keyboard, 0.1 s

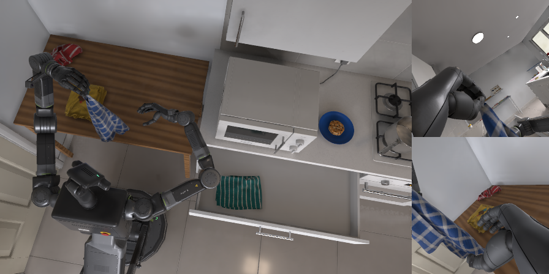R -244 1352 580, -86 36 -36, -39 -1 92, 57, tips 15 11 124, 21 83 125, 4 83 125, -13 83 122, -27 85 109. L -425 1050 542, 73 50 -47, -40 87 30, 0, tips 15 -51 119, 17 -57 125, 3 -53 124, -12 -49 122, -27 -52 109. Base. Camera 2441, 5 94 34, 100 -5 0

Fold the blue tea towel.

R> r1 L> s1 e1
